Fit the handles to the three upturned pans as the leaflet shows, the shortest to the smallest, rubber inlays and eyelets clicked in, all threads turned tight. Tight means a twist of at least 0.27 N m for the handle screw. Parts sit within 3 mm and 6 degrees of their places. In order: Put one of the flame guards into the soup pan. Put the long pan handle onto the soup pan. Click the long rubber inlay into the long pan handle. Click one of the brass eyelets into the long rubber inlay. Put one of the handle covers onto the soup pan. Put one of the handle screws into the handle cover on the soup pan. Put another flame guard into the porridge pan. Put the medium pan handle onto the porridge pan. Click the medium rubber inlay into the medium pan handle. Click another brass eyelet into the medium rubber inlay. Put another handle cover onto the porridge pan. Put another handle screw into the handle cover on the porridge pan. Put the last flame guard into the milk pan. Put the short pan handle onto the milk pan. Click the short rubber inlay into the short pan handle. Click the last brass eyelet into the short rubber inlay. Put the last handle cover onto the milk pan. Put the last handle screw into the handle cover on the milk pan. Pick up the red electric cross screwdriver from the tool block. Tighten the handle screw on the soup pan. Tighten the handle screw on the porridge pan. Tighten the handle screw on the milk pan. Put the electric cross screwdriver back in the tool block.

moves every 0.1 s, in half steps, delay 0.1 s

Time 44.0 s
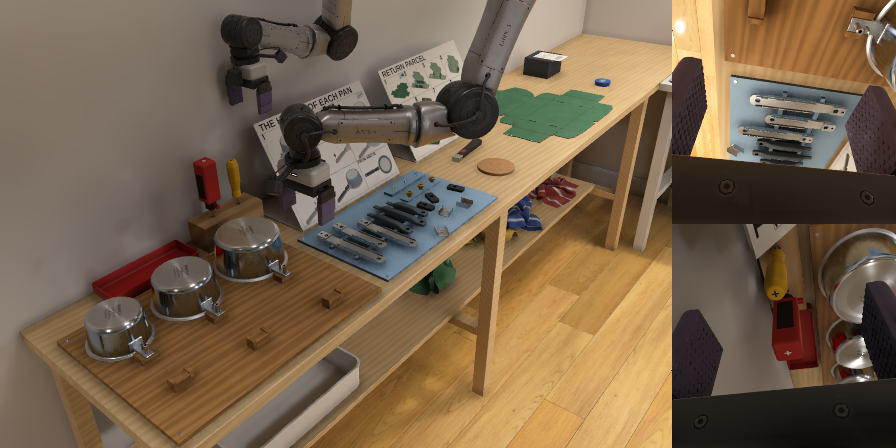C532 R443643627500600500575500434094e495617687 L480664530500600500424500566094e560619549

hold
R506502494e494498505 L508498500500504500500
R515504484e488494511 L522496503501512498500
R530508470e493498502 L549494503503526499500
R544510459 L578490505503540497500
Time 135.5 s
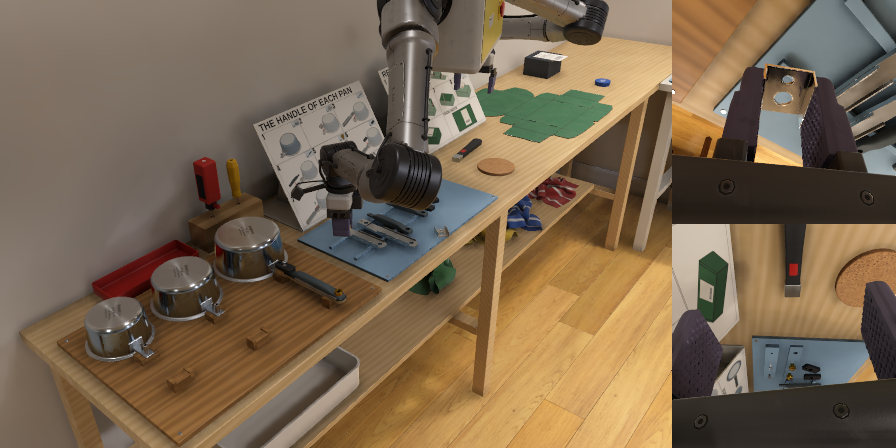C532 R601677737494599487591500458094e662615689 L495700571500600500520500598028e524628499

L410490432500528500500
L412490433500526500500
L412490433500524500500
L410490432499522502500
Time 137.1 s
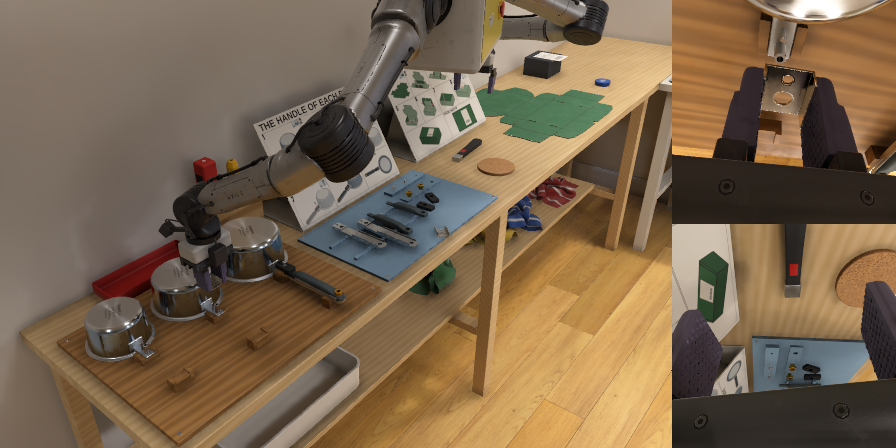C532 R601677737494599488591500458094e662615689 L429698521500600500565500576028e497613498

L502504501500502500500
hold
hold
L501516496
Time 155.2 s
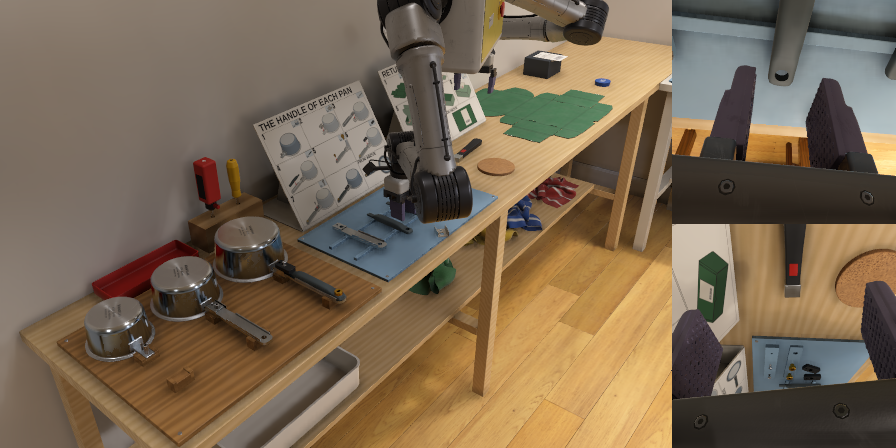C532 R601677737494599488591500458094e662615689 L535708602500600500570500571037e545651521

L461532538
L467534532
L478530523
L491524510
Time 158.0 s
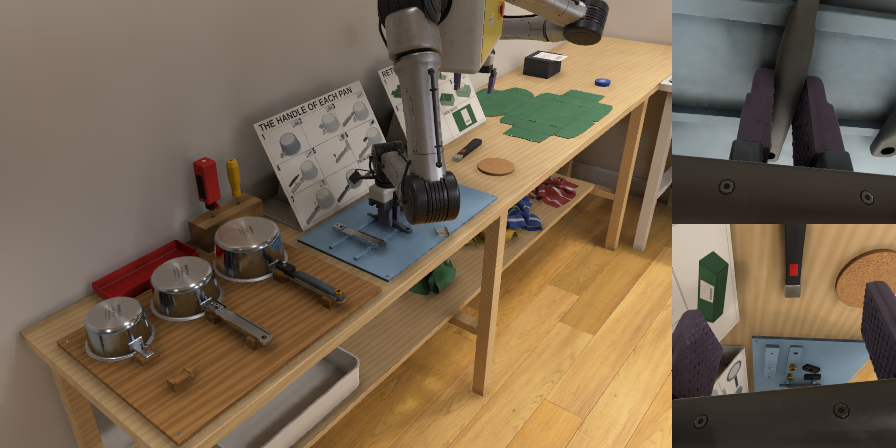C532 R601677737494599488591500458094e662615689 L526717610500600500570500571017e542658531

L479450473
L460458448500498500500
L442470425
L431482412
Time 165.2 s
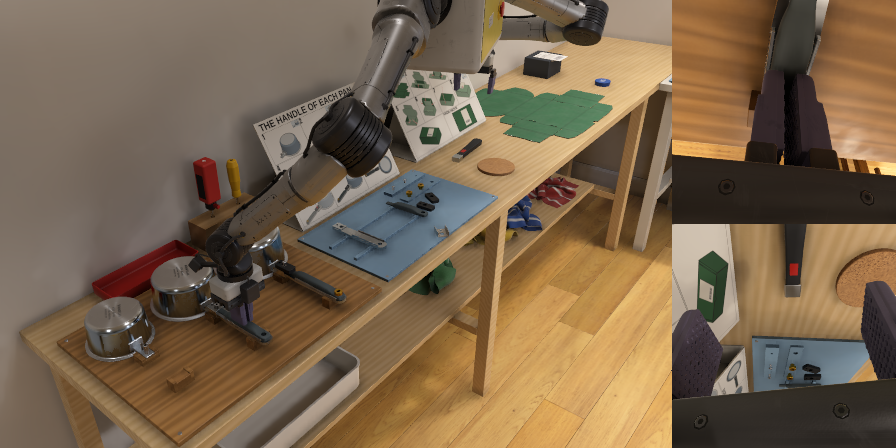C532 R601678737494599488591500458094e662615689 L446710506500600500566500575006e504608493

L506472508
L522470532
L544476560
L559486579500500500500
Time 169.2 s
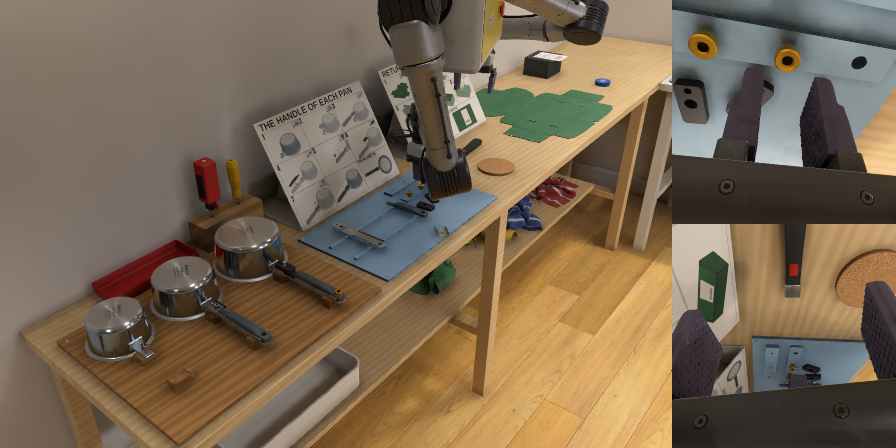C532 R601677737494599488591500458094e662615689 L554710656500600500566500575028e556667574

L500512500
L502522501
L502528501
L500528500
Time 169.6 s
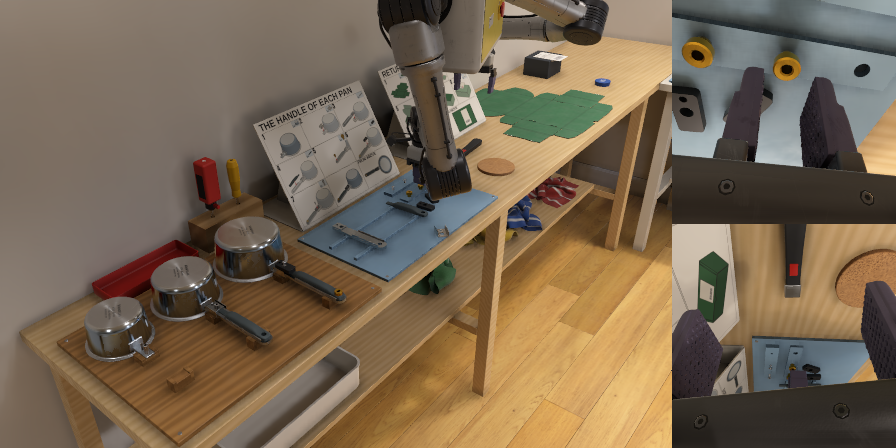C532 R601677737494599488591500458094e662615689 L554713656500600500566500575028e556667574

L500522500
L500514500
L500506500
L500502500
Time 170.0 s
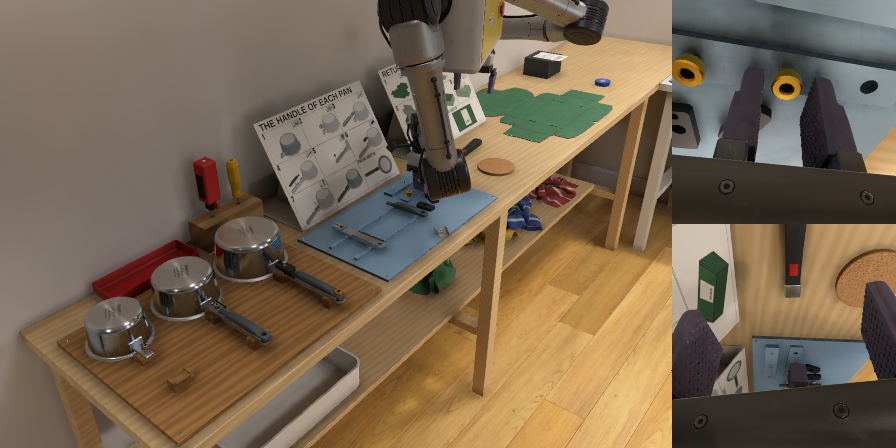C532 R601677737494599488591500458094e662615689 L554717656500600500566500575028e556667574

hold
L500500500500500500472
hold
hold
hold
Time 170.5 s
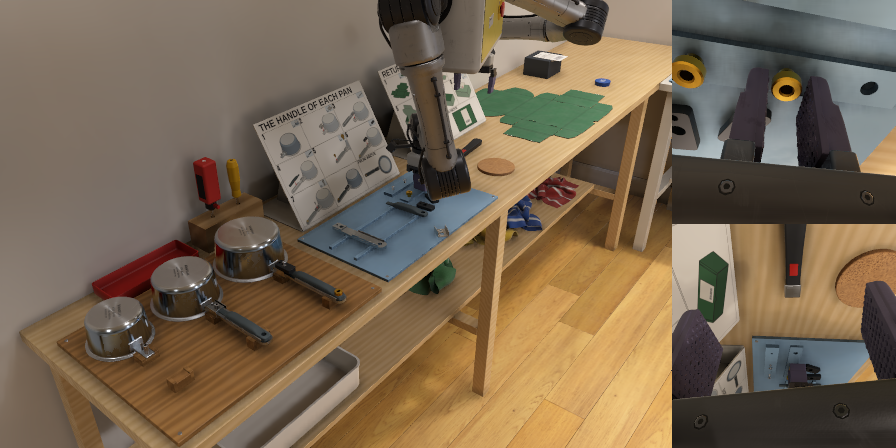C532 R601677737494599488591500458094e662615689 L554717656500600500566500575018e556667574

hold
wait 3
L500484500
L499468497
L495454490
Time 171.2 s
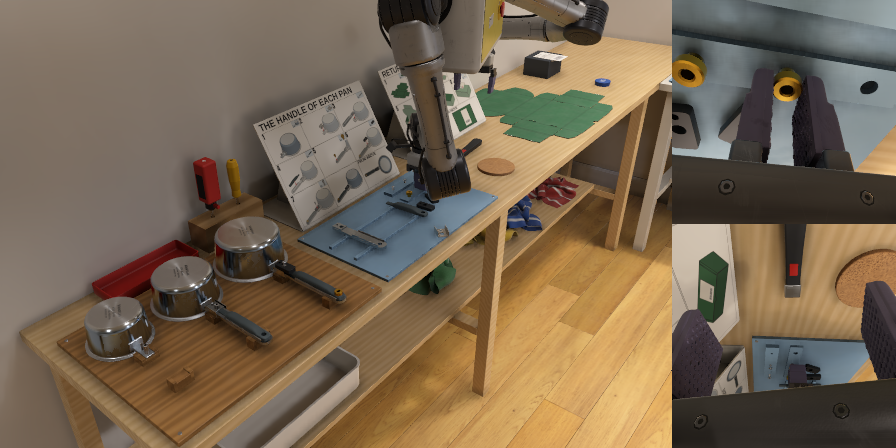C532 R601677737494599488591500458094e662615689 L554716656500600500566500575017e556667574

L485452474
L468458448
L455470423e472498428
L447480408e465494412
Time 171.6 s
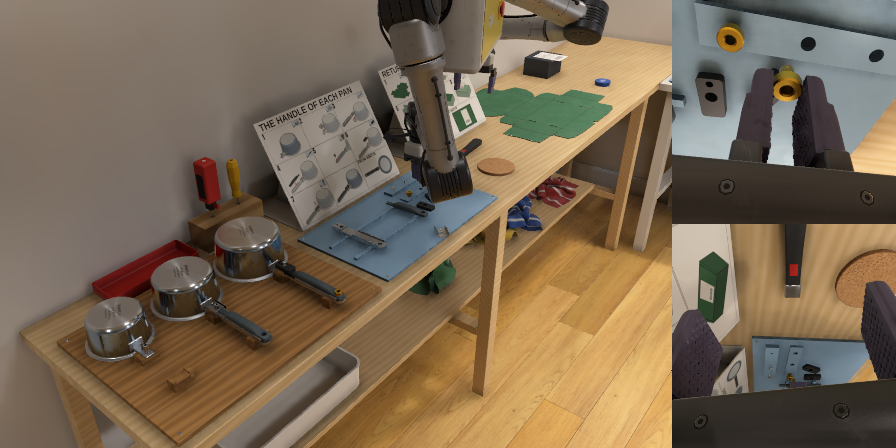C532 R601677737494599488591500458094e662615689 L551707650500600500566500575017e555667569

L444488405e464488407
L446492406e466484408
L446494406
L444496405
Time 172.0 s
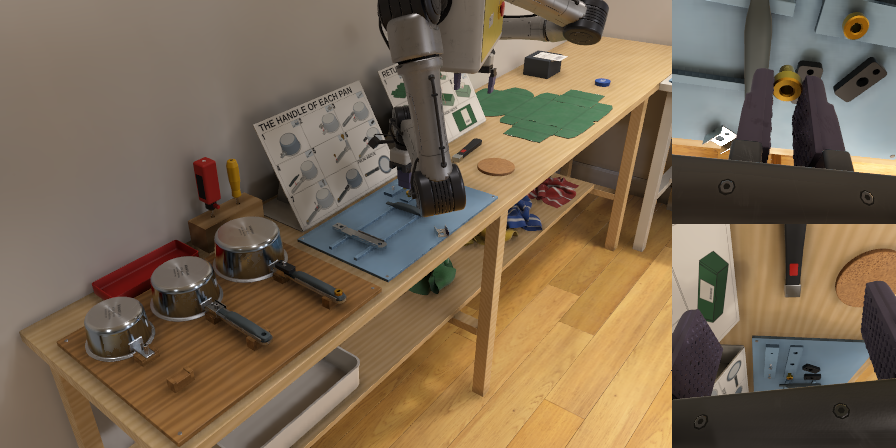C532 R601677737494599488591500458094e662615689 L539703631501600500566499575017e548665550

L444496405
L444494405
L444494405
L444494405
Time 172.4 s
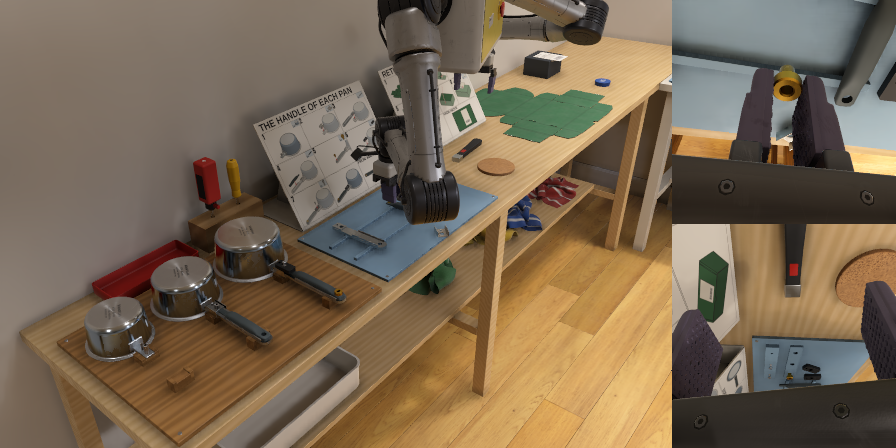C532 R601677737494599487591500458094e662615689 L526702608501600500566500575017e539654525

L446494406e452434412
L446496406e449426415
L443496407
L444494405
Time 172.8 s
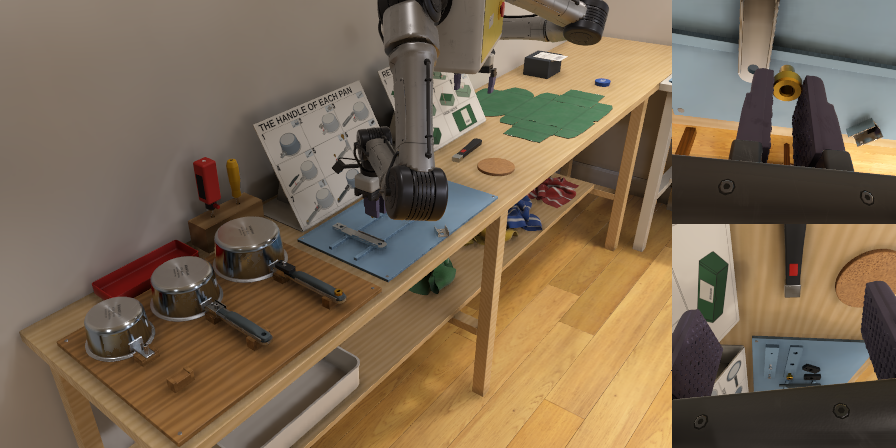C532 R601677737494599487591500458094e662615689 L516701590500600500566500575017e531643511

L444494405
L446494406
L445494407
L443494407
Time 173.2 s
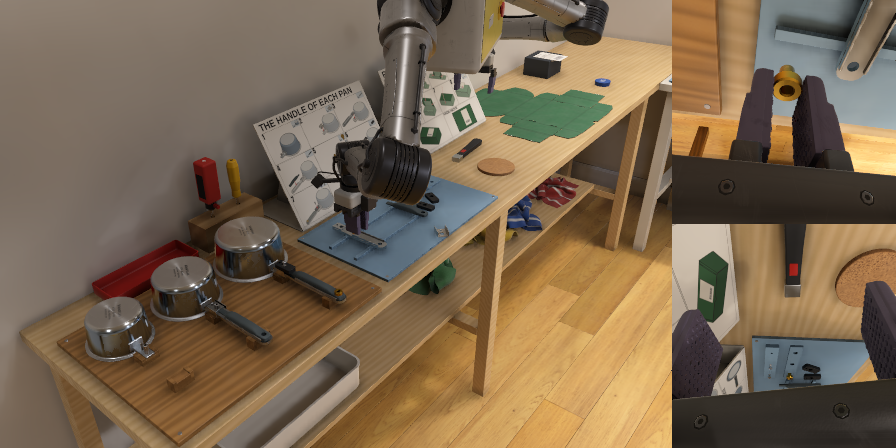C532 R601677737494599487591500458094e662615689 L504700570501600500566500575017e521624496

L444494405
L444494405
L446494406
L446494406
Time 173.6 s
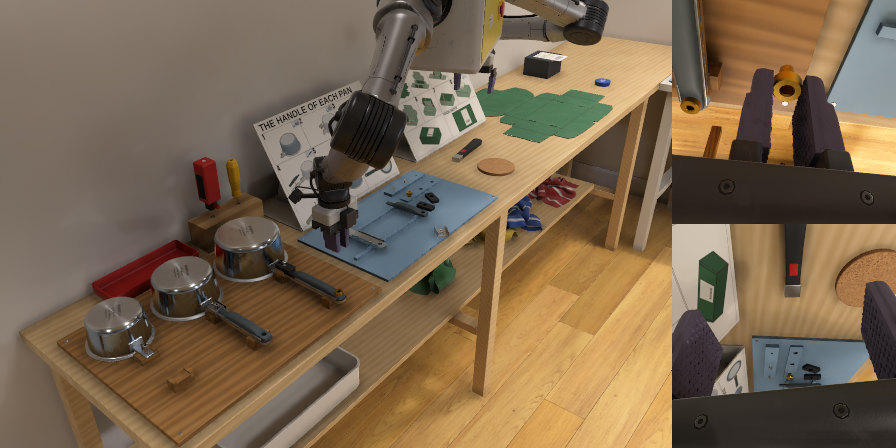C532 R601677737494599487591500458094e662615689 L492699550500600500566500575017e509601489

L444494405
L444494405
L446494406
L445494407
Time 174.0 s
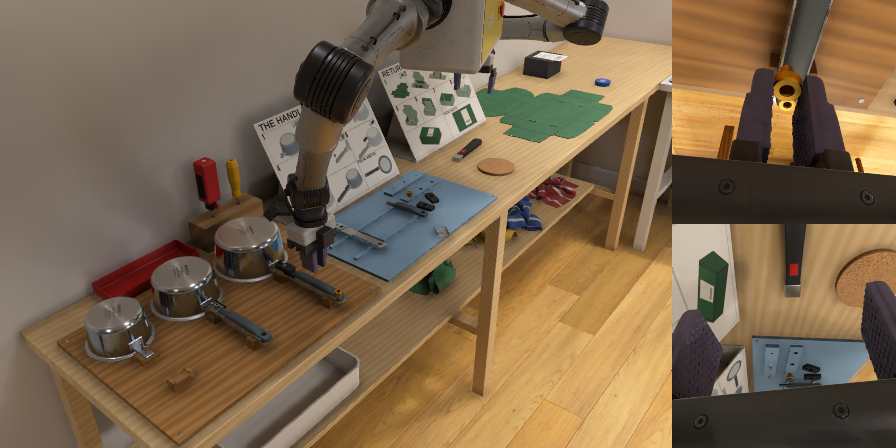C532 R601677737494599487591500458094e662615689 L481698530500600500566500575017e497582490

L446494406
L446496406
L445500407
L449510415
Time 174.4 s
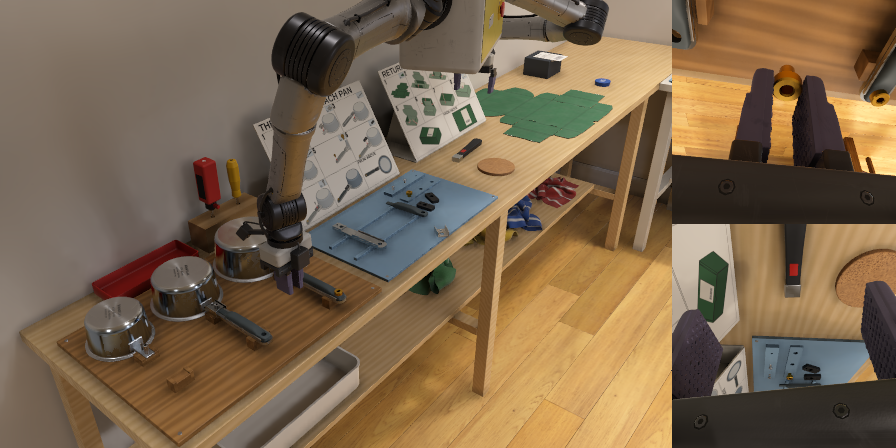C532 R601677737494599487591500458094e662615689 L469696510500600500566500575017e490573493

L456518426
L473528452
L488534477
L498530493
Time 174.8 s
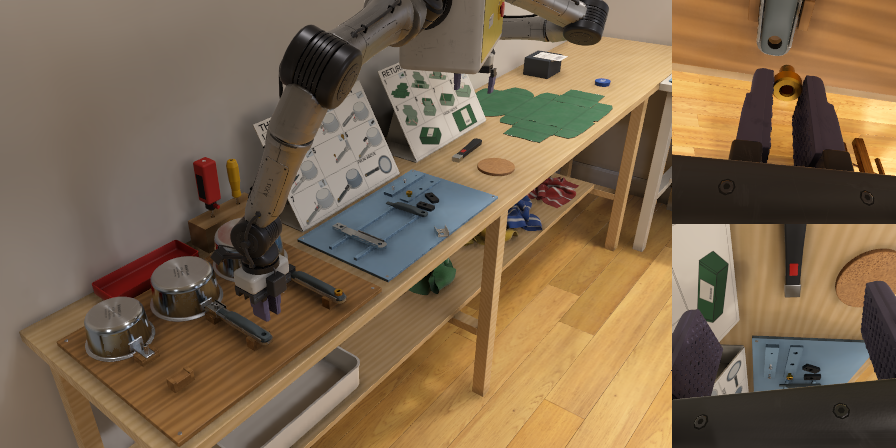C532 R601677737494599488591500458094e662615689 L460701495501600500566500575017e498583490

L500520500
L498510499
hold
hold
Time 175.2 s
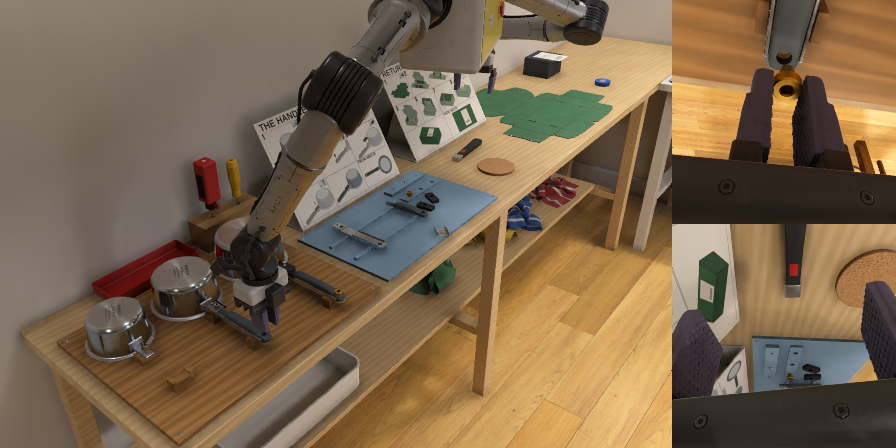C532 R601677737494599488591500458094e662615689 L459705494500600500566500575017e501588489

hold
L500502500
L500506500
L501510498
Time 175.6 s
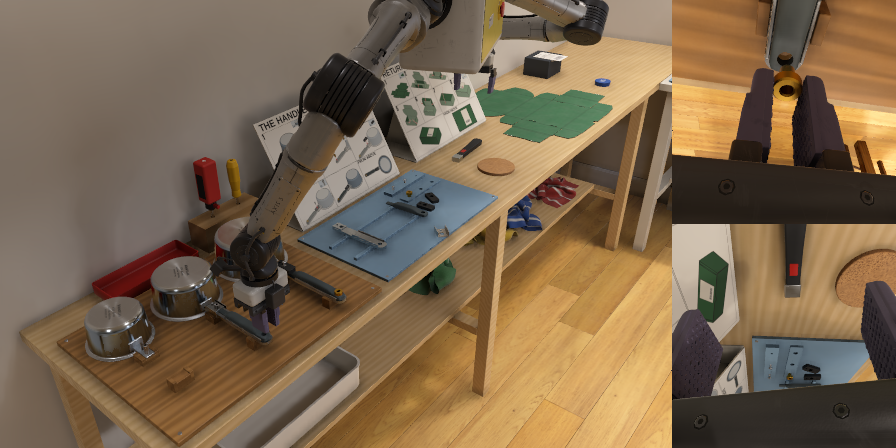C532 R601677737494599488591500458094e662615689 L459705494500600500566500575017e501589489

L501512498
L498510499
L500508500
L500506500
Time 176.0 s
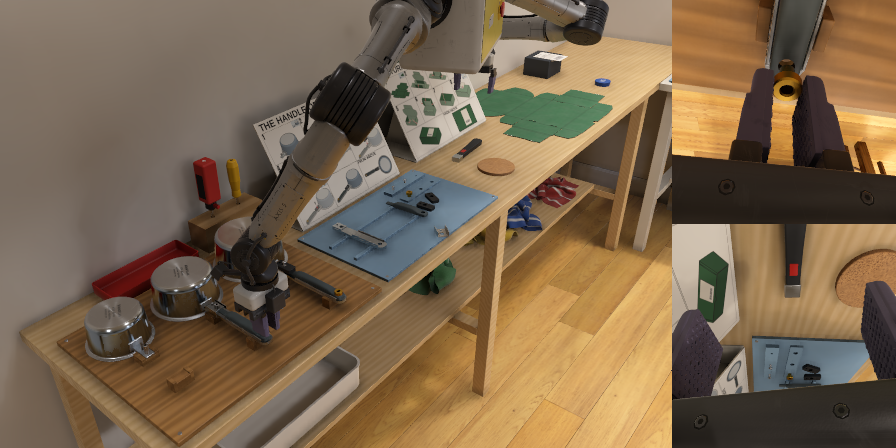C532 R601677737494599488591500458094e662615689 L459707494500600500566500575017e504593489

hold
L500504500
L500504500
L500506500
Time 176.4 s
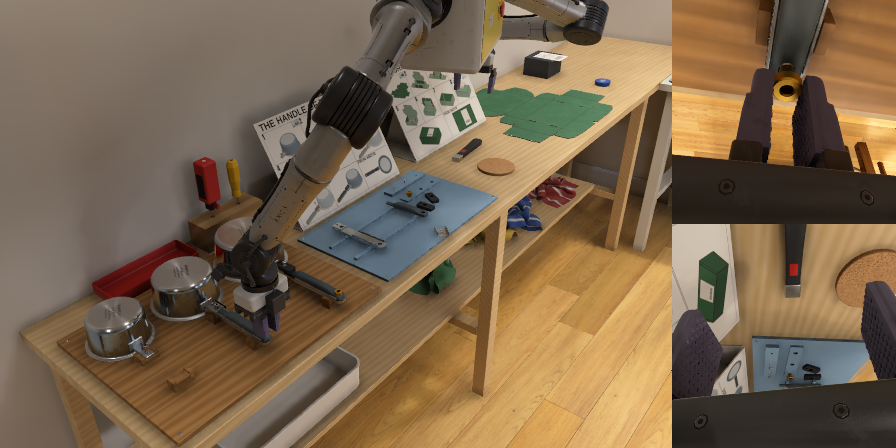C532 R601677737494599488591500458094e662615689 L459708494500600500566500575017e505594489

L500508500
L500512500
L500512500
L500512500
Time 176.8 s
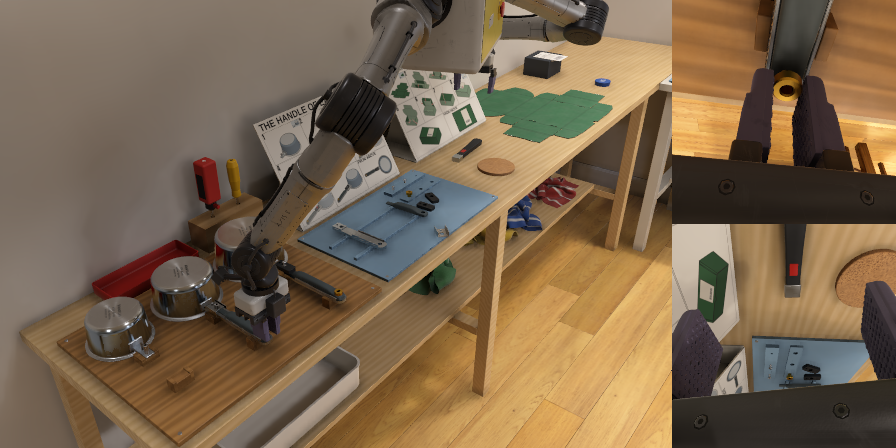C532 R601677737494599488591500458094e662615689 L459710494501600500566500575017e506598489

L500508500
L500500500
hold
hold
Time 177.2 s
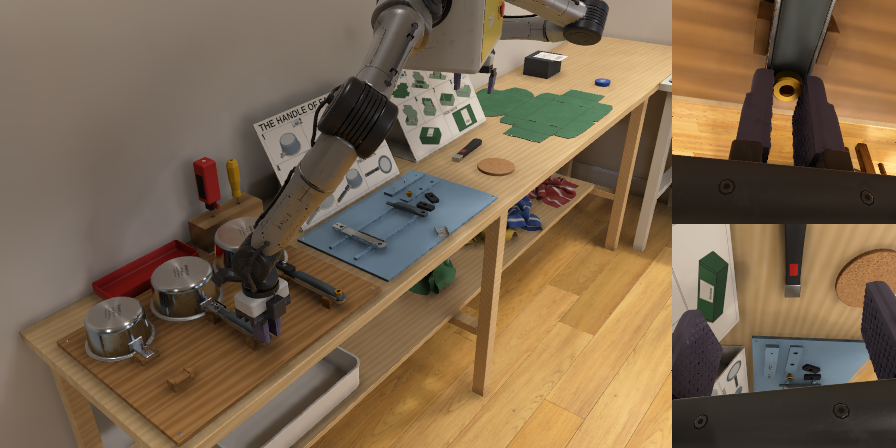C532 R601677737494599488591500458094e662615689 L459711494500600500566500575017e507598489

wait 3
L500504500
L501506503
L501508503
L503512503
L503514503
L505514504500500500500
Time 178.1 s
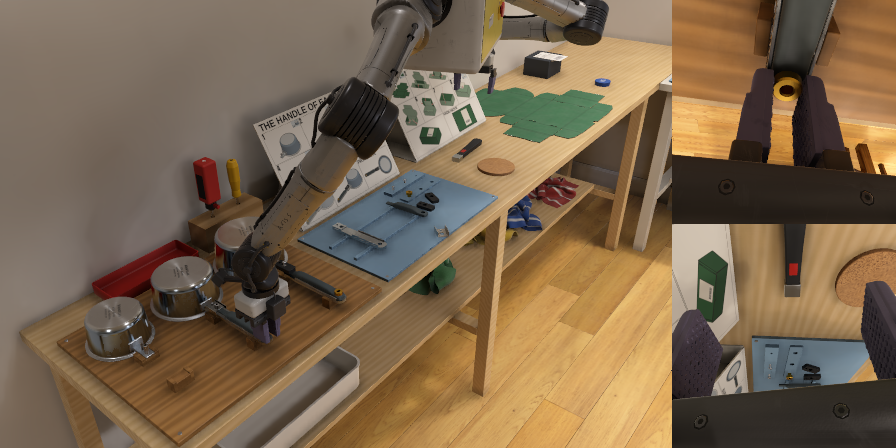C532 R601677737494599487591500458094e662615689 L459711494500600500566500575017e507599489

L505514504
hold
hold
L503508503
L502502501500500500510
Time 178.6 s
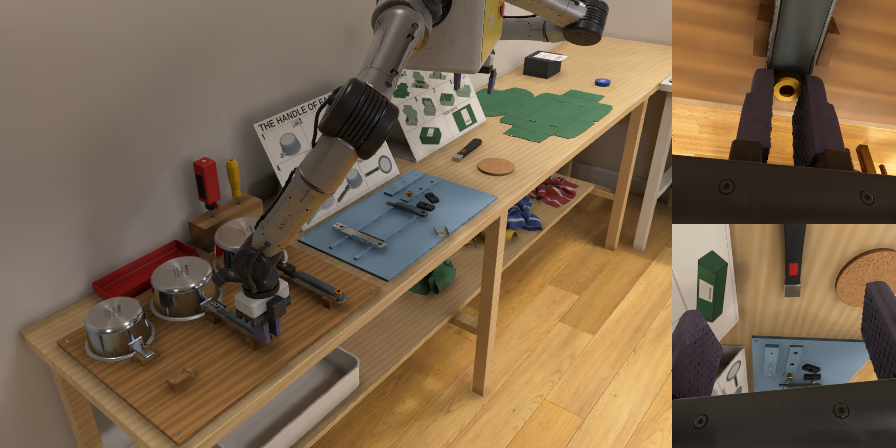C532 R601678737494599487591500458094e662615689 L459711494500600500566500575017e507599489

L502502501500500500509
hold
hold
L498496499500500500507
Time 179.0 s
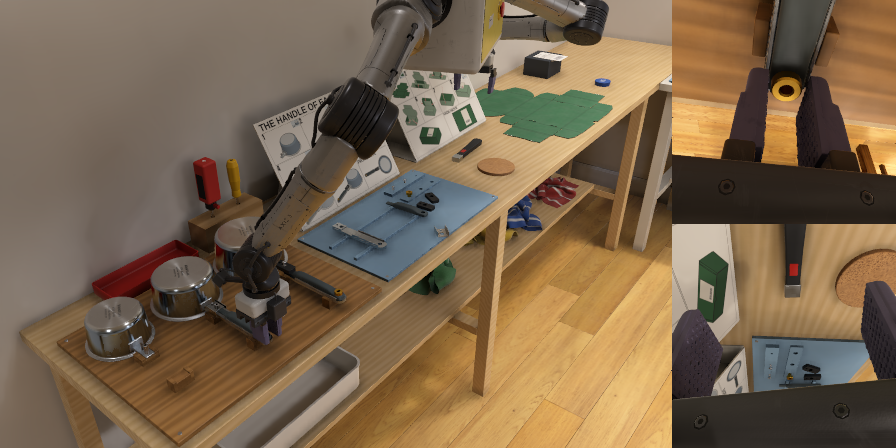C532 R601677737494599488591500458094e662615689 L459711494500600500566500575027e507599489

L498482499
L501468504
L516462524
L531464547500502500500
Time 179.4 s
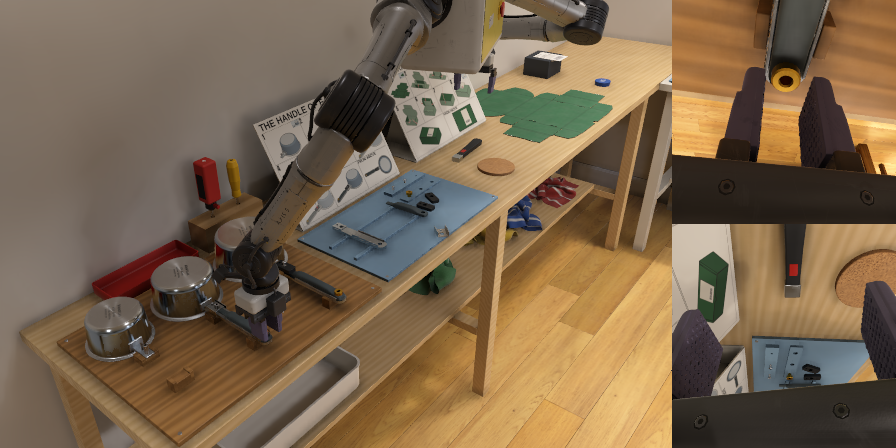C532 R601677737494599488591500458094e662615689 L459708494500600500566500575026e504594489

L549474572501504498500
L559484585
L565492594501502498500
L563498593500504500500
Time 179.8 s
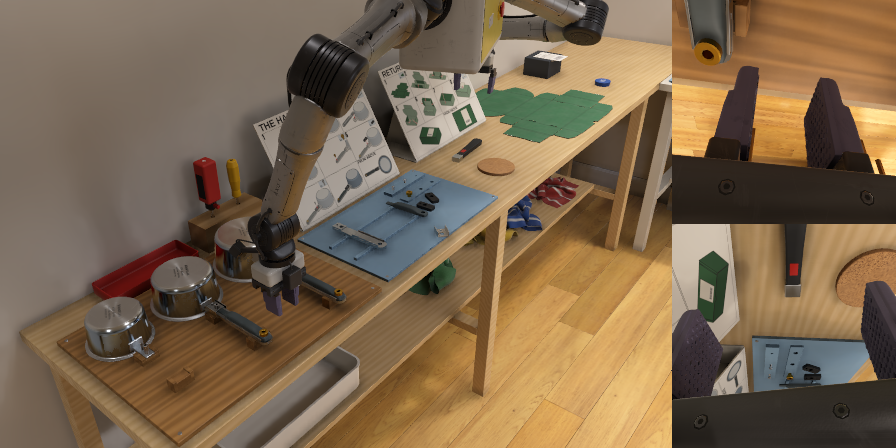C532 R601677737494599488591500458094e662615689 L468702508500600499567500574034e495581491

L563500593502504501500
L563502593502504501500
L561502592500504500500
L561502592500504500500
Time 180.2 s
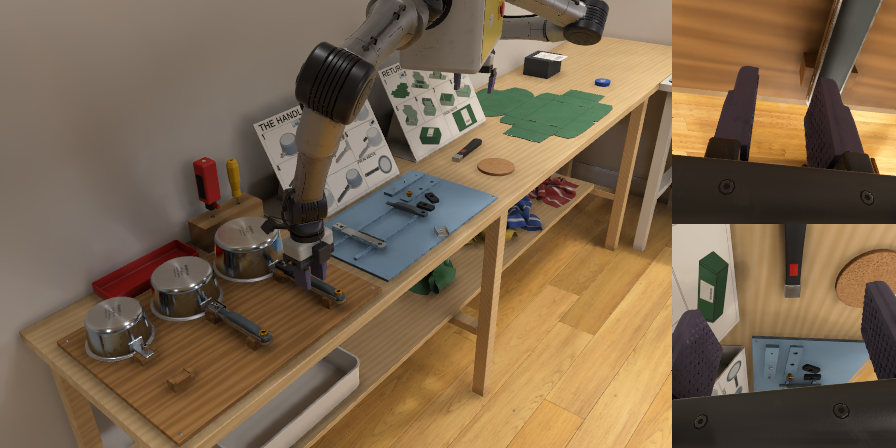C532 R601677737494599488591500458094e662615689 L482702528500600500570500572034e500586489

L561500592500506500500
L563502593501508498500
L563502593501508498500
L561502592500506500500
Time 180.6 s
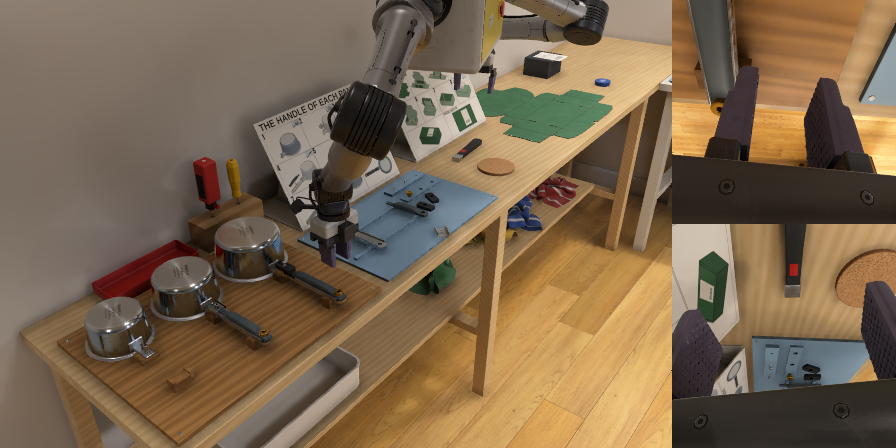C532 R601677737494599488591500458094e662615689 L495702547500600500573500569034e512602488

L561502592500508500500
L563502593500508500500
L563500593500508500500
L563500593502510501500
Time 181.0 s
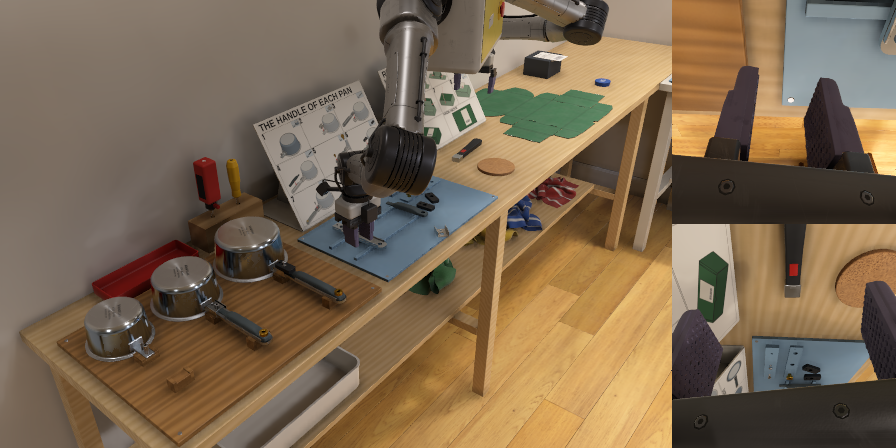C532 R601677737494599488591500458094e662615689 L508702567500600499576500565034e525622495

L561502592502510501500
L561502592500510500500
L561502592500510500500
L561500592500512500500
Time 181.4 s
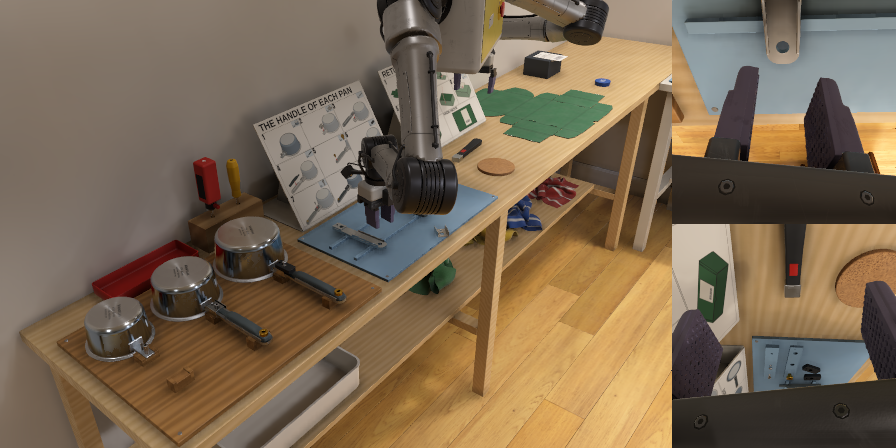C532 R601677737494599488591500458094e662615689 L521702586500600500581500559034e537640508

L564500591501512498500
L563502593501512498500
L563502593500514500500
L561502592500514500500
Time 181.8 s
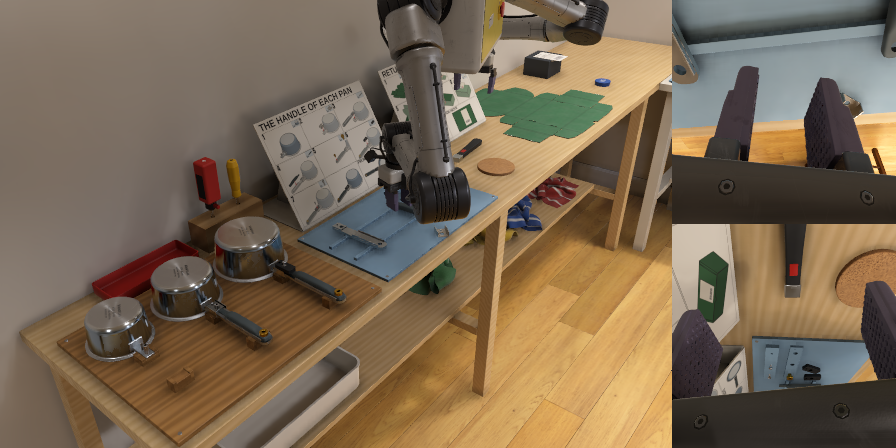C532 R601677737494599488591500458094e662615689 L534703606500600500585500552034e546654525

L561502592500514500500
L561502592500514500500
L561506592500514500500
L561512588501514498500
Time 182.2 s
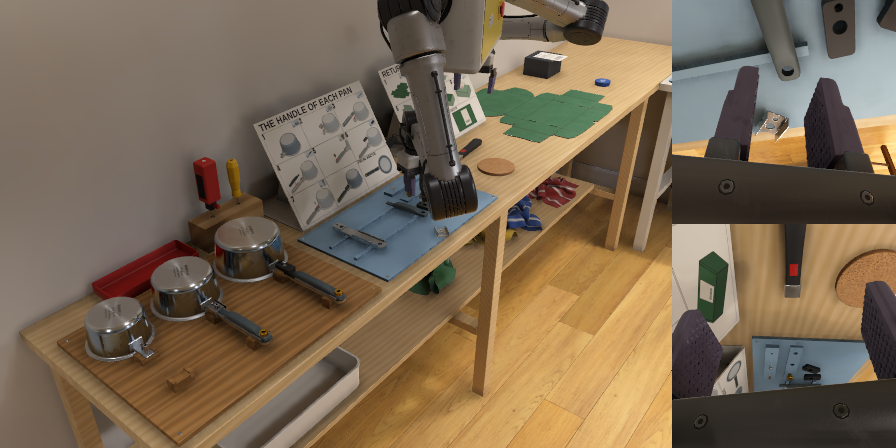C532 R601677737494599488591500458094e662615689 L547703626500600500591500543034e554662545

L551522572501512498500
L536528553500508500500
L519530527
L506526508
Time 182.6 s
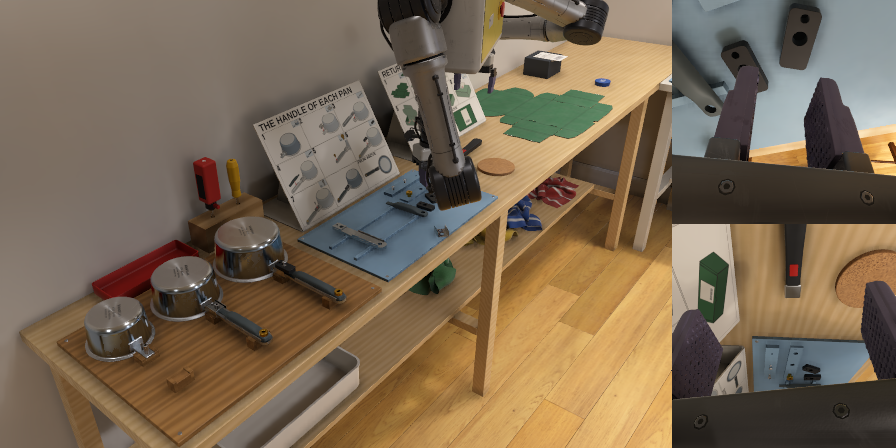C532 R601677737494599488591500458094e662615689 L558707641500600499594500535034e559665560

L500516500
hold
hold
hold
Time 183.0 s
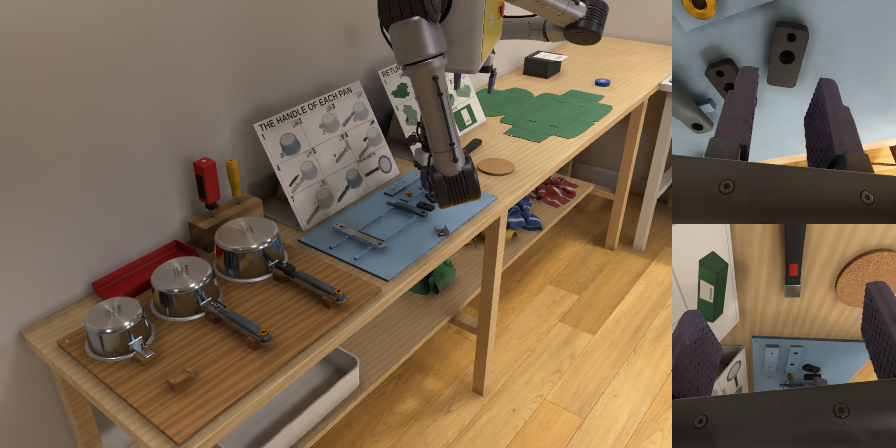C532 R601677737494599488591500458094e662615689 L559711643500600499594500535034e559665561

L500516500
L499530502
L499536504500498500500
L499534502
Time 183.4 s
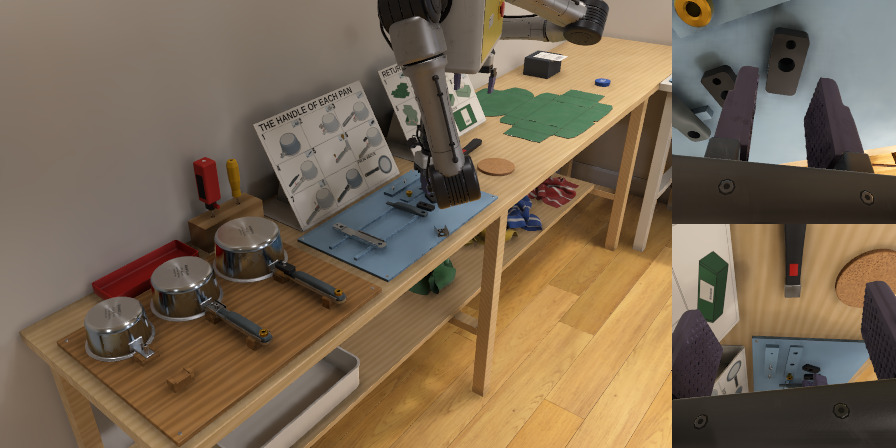C532 R601677737494599488591500458094e662615689 L559714643500600499594500535034e558665561

L500528500
L500518500
L500508500
hold
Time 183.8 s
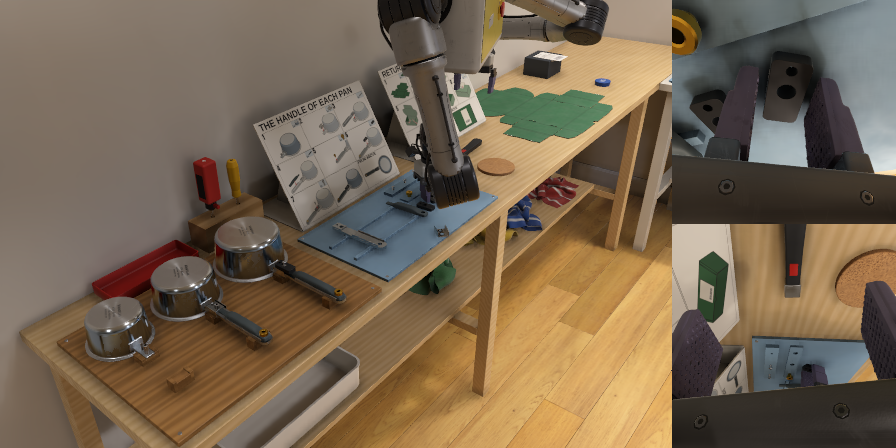C532 R601677737494599488591500458094e662615689 L559720643500600499594500535034e558666562

hold
L500500500502500501467
hold
hold
